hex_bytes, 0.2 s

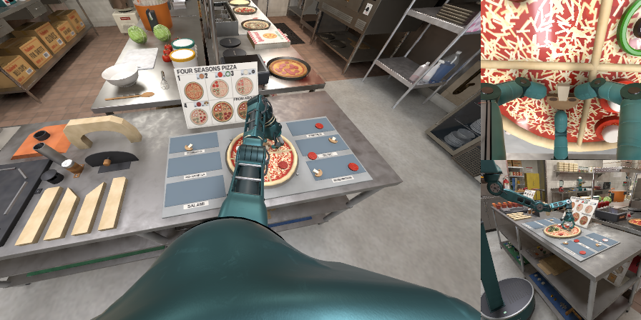R 134 625 522, 0 100 0, -95 0 31, 41, tips 0 -29 136, 24 14 136, -25 14 136. Base. Head -10 55. Camera 650, 0 82 57, 100 0 0

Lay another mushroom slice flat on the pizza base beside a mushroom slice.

800800800800800800B6180080080080180380D800800800800800800800800
